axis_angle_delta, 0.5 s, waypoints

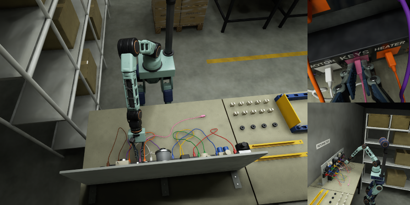R 694 -133 72, 63 0 -77, 0 -100 0, 13. Base. Camera 993 -43 1164, -53 2 -85, 9 100 -3

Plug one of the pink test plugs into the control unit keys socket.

position: -0.2 0.1 0.1; rotation: 0.77 -0.64 0.00 0.5; gripper: 3.4
base: 0.0 0.0 0.0
